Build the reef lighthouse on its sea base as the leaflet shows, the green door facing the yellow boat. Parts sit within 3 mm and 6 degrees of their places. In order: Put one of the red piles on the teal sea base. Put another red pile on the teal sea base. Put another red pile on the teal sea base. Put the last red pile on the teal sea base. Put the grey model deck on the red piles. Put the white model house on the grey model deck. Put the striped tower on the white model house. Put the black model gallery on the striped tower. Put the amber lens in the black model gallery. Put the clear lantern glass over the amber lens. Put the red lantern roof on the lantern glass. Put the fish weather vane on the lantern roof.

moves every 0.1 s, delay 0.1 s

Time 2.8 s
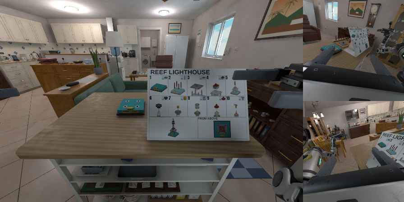C527 R544512292404507527526495596110e598581280 L427523295582507556556506417110e393585238

hold
R500498500 L500498500
R500494500e500494500 L500494500e500494500
R500487500e499487500 L500487500e501487500
R500481500e499481500 L500482500e501481500
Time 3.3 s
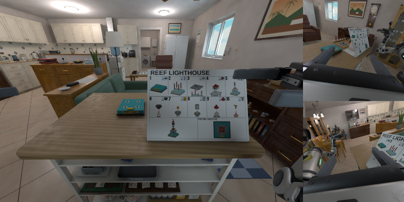C527 R544512292404507527526496596110e598580280 L427522295582507556556505417110e393585238

R500477500e502477501 L500477500e499477500
R500474500e504474501 L500474500e497475501
R500475500e503475501 L500475500e497476501
R500480500e500480500 L500479500e500479500
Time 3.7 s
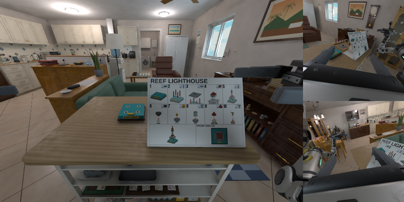C527 R544511292404507527526496596110e599580281 L427521295582507556556506417110e392585239

R500481500e499481500 L500481500e501481500
R500480500e500480500 L500480500e501480500
R500479500e500479500 L500479500e500479500
R500480500e499480500 L500480500e500479500
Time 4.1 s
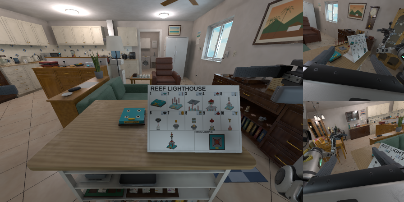C527 R544511292404507527526496596110e599580281 L427521295582507556556506417110e392585239

R500480500e499481500 L500481500e501480500
R500480500e500480500 L500480500e500480500
R500480500e501480500 L500479500e499479500
R500481500e500481500 L500480500e500480500
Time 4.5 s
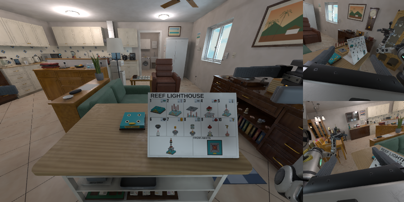C527 R544511292404507527526495596110e599580281 L427521295582507556556506417110e392585239

R500481500e499481500 L500481500e501481500
R500482500e498482499 L500483500e502482499
R500486500e496486498 L500487500e504485498
R500493500e496493498 L500492500e503491498
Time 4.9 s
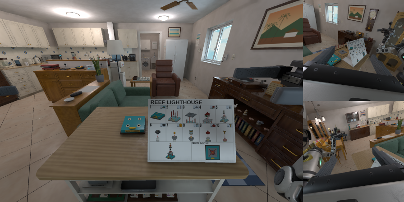C527 R544511292404507527526495596110e599579281 L427521295582507556556506417110e392584239

R500498500
hold
hold
hold
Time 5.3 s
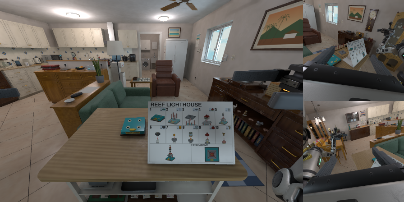C527 R544513292404507527527495596110e598581280 L427523295582507556556505417110e393585238

L500500500
B500500498
B499500493
B497500486
B496500478
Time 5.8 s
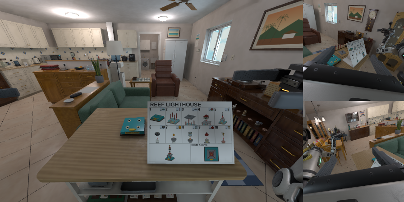C527 R545512292404507527526496596110e598581279 L427523295582507556556506417110e393585238

B495500471
B494500463
B493500457
R501500499 L501499500 B491501450
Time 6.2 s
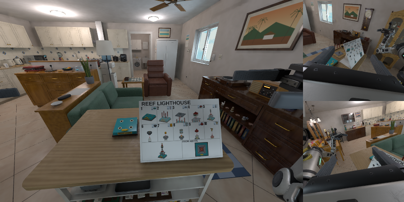C527 R545512292404507527526496596110e599581278 L427523295582507556556505417110e394585239

B490501444
B489501439
L500500500 B489500434
B488500430
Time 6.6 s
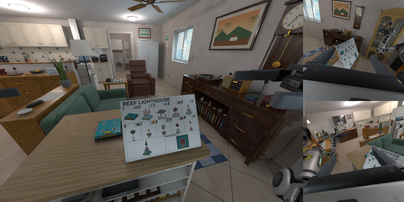C527 R545512292404507527526495596110e598581280 L427523295582507556556506417110e393585238

B488501426
B487501422
L500500500 B486501420
B486501418
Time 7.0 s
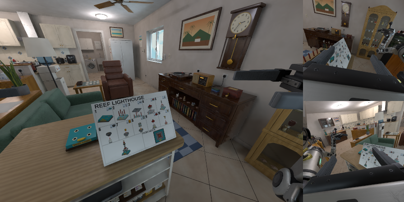C527 R545512292404507527527495596110e598581280 L427523295582507556556505417110e393585238

B486501417
R500499500 B486501417
B485501417
B486501418
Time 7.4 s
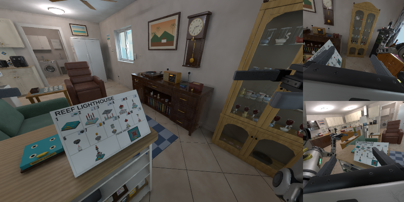C527 R545512292404507527527496596110e598581280 L427523295582507556556505417110e393585238

B486501420
B487501422
B487501425
B488501428
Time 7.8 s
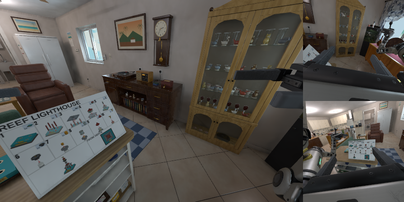C527 R545512292404507527527496596110e598581280 L427523295582507556556505417110e393585238

B488501433
B489501438
R499500500 B490501443
B492500449
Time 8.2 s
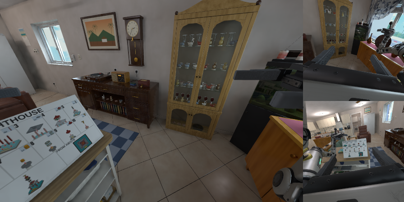C527 R545512292404507527527495596110e598581280 L427523295582507556556506417110e393585238

L499500500 B493500456
B494500462
B494500469
R499500500 B496500476
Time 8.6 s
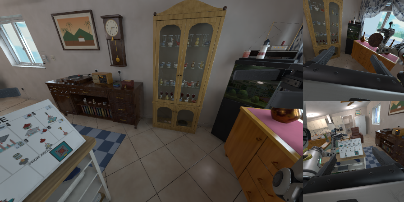C527 R545512292404507527527496596110e599581278 L427523295582507556556505417110e393585239

B497500484
L499500500 B499500492
L499500499 B503500494
B512500486
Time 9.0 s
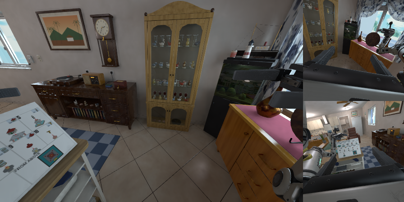C527 R545512292404507527527495596110e598581280 L427523295582507556556506417110e393585238

B525500472
B538499457
L501501504 B549497444
B556496435
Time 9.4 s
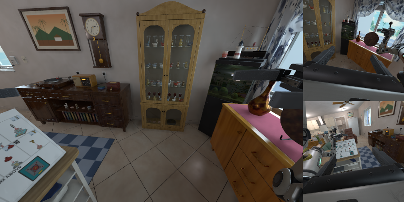C527 R545512292404507527527495596110e598581280 L427523295582507556556506417110e393585238

B561496430
B563496429
R501500500 B561496430
B556497435
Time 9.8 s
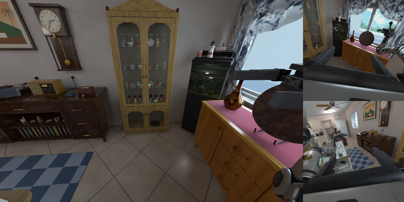C527 R545512292404507527527495596110e599581281 L427523295582507556556506417110e393585245

R501500499 B549497443
B540498454
B528499468
B514500483
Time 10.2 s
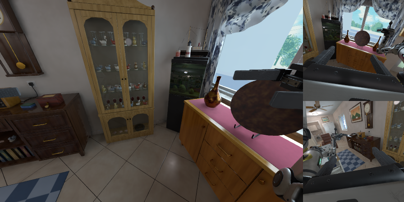C527 R545512292404507527527496596110e598581279 L427523295582507556556505417110e393585238

R499499498 L499499496 B505500496
B504500505
B509500510
B516500514
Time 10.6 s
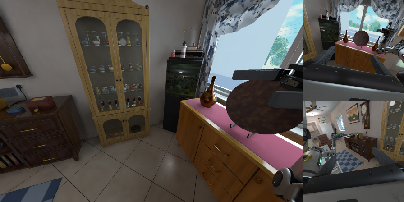C527 R544512293404507527526495596110e598581281 L427523295582507556556506417110e393585239

B523500519
B529501524
L499501501 B533501528
B538501532
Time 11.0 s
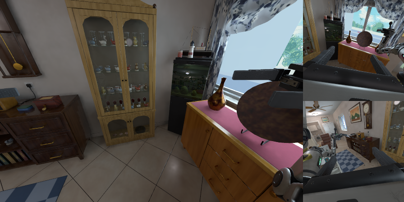C527 R544512292404507527527495596110e598581280 L427523295582507556556506417110e393585238

B542501537
B547502541
B551502545
L499500500 B555503548
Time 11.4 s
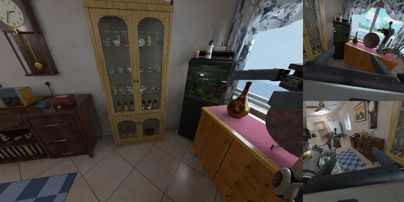C527 R544512292404507527526495596110e598581280 L427523295582507556556506417110e393585238

B558503551
R499500500 B562503554
B565503557
B567504560
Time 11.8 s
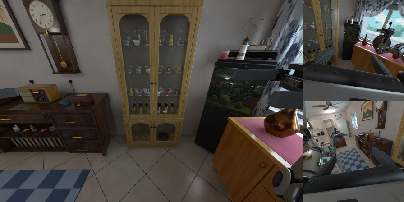C527 R544512292404507527526495596110e596581286 L426523295582507556556506417110e392585239

B569504561
B571504562
B572504564
B573505565
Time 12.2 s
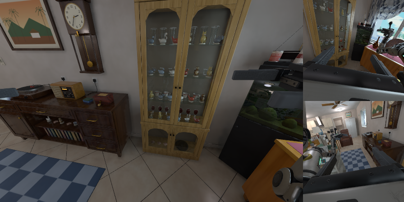C527 R544512292404507527526495596110e598581280 L426523295582507556556506417110e393585238

R499500500 B574505565
B574504565
B574504565
B573504564
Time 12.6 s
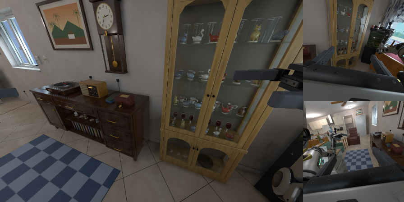C527 R544512292404507527526495596110e596581286 L426523295582507556556506417110e392585239

B571504563
B569504561
B568504560
B566504558
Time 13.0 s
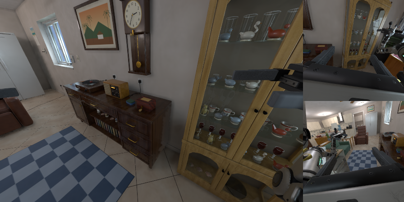C527 R544512293404507527526496596110e598581280 L426523295582507556556506417110e393585238

B563503555
B559503552
B556502549
B552502546
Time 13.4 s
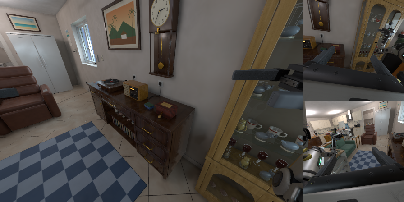C527 R544512293404507527526496596110e598581280 L427523295582507556556505417110e393585238

B548502542
B543502538
B538501534
B534501530
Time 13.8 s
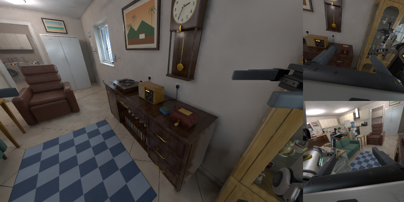C527 R544512293404507527526496596110e597581283 L427523295582507556556505417110e392585238

B529501525
L500500500 B523500520
B518500516
R502500498 B512500511
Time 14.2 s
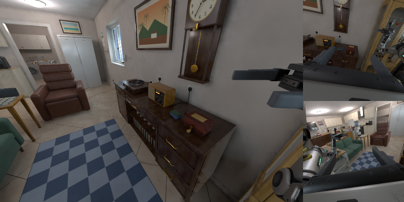C527 R544512292404507527526496596110e598581280 L427523295582507556556505417110e393585238

R501500499 L501500500 B507500506
B503500503
B506500504
B512500507
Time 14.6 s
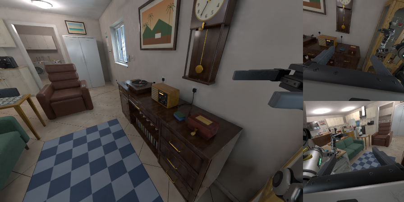C527 R545512292404507527526496596110e598581280 L427523295582507556556505417110e393585238

B520500512
B527500516
B533501520
R499500501 L499500501 B539501524
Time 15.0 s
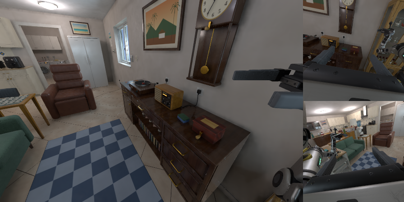C527 R545512292404507527527495596110e598581280 L427523295582507556556506417110e393585238

B545501528
B550501531
B555502534
B559502537
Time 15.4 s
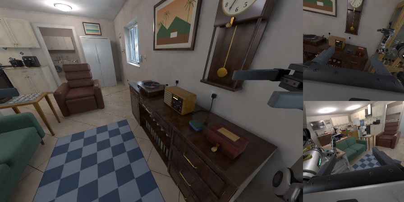C527 R544512292404507527527495596110e598581280 L427523295582507556556506417110e393585238

B563502539
B566503541
B568503543
L499501500 B570503544
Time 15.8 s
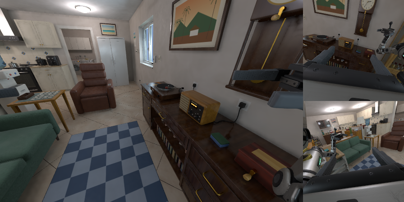C527 R544512292404507527526495596110e598581280 L426523295582507556556506417110e393585238

B571503545
B572503545
B572503545
B572503544
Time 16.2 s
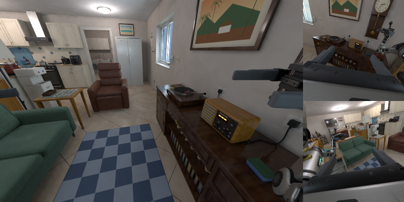C527 R544512292404507527526496596110e598581280 L426523295582507556556506417110e393585238

B570503543
B568502542
B565502541
B561502539
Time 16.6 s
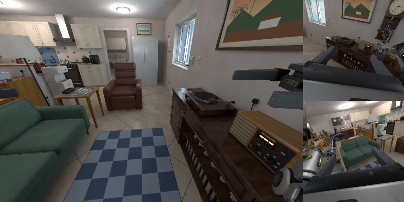C527 R544512292404507527526496596110e596581285 L427523295582507556556505417110e392585240

B557502536
B553502533
B548502530
B543501526
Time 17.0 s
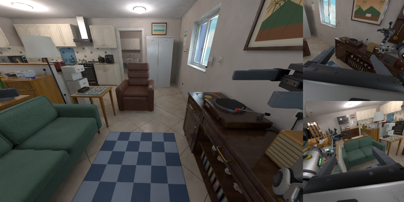C527 R544512292404507527526496596110e598581280 L427523295582507556556505417110e393585238

B537500523
B531500519
B524500515
B517500511
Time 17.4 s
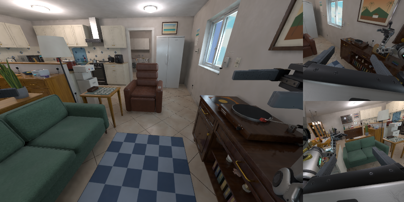C527 R544512292404507527526496596110e598581280 L427523295582507556556505417110e393585238

L501499499 B510500507
hold
R501500499
hold
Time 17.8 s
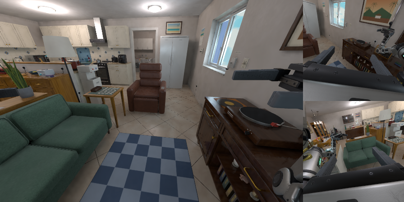C527 R544512292404507527526496596110e598581280 L427523295582507556556505417110e393585238

hold
hold
hold
B504500503
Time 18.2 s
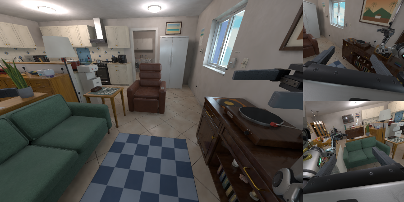C527 R545512292404507527526495596110e598581280 L427523295582507556556506417110e393585238

B511500509
B520500516
B528501522
B535501527
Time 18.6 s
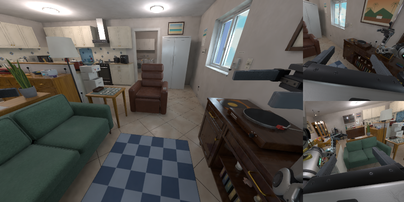C527 R545512292404507527527495596110e598581280 L427523295582507556556506417110e393585238

R499500501 B542501532
B548501537
L499500501 B553502541
B558503545
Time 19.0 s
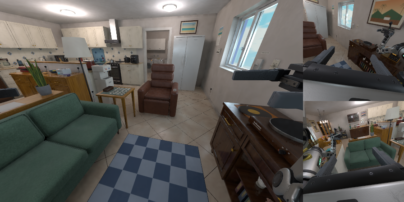C527 R544512292404507527527495596110e598581280 L427523295582507556556506417110e393585238

B562503549
B565503552
B568503554
R499500500 B570504555
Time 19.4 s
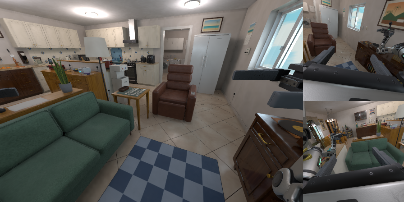C527 R544512292404507527526495596110e596581286 L426523295582507556556506417110e392585239

L499501500 B571504556
B571504556
B571503555
B569503553
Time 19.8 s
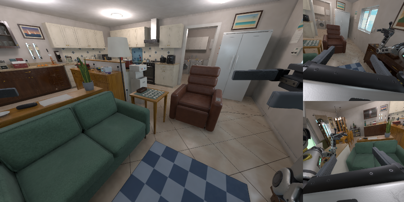C527 R544512292404507527526496596110e598581280 L426523295582507556556506417110e393585238

B566503552
B563503550
B559503546
B554502542
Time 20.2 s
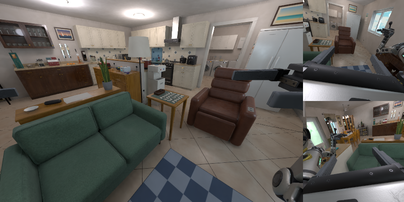C527 R544512292404507527526496596110e598581280 L426523295582507556556505417110e393585238

B548502538
L501499499 B542501533
B535501528
R501500499 B528500522
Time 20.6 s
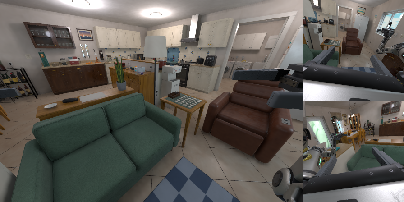C527 R544512292404507527526496596110e598581280 L427523295582507556556505417110e393585238

B521500517
L501500499 B514500511
hold
B501500503
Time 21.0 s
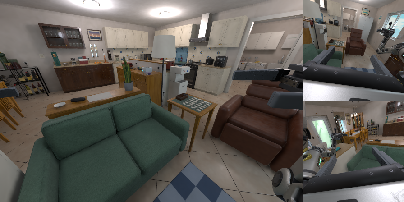C527 R544513292404507527526496596110e598581280 L427523295582507556556505417110e393585238

R501499498 B501500507
B503500513
B504500519
B505500524
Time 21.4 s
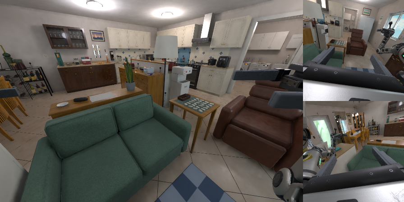C527 R544512292404507527526495596110e598581280 L427523295582507556556506417110e393585238

B506500530
L499500500 B508500535
B509500540
B509501545
